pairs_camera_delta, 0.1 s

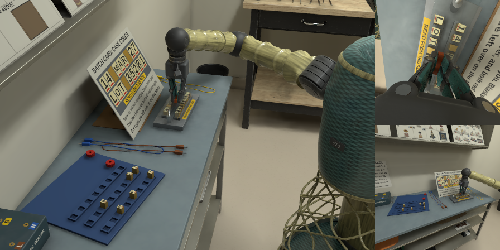R -39 -113 1833, -1 85 53, -97 -14 21, 12. Base. Camera 939, 1 -85 -52

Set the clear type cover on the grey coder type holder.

position x=+1 y=+1 z=+0 grip=+16 | base forward=+0 left=+0 turn_left=+0.0
